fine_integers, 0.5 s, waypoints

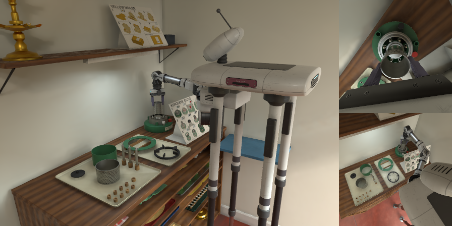R 813 -251 1062, 0 0 -100, -51 -86 0, 69. Base. Camera -401 1225 1613, 57 -76 -31, -80 -59 -2
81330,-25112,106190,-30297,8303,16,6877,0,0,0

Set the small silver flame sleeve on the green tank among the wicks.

81656,-25272,105027,-30337,8300,-45,5883,-17,12,0
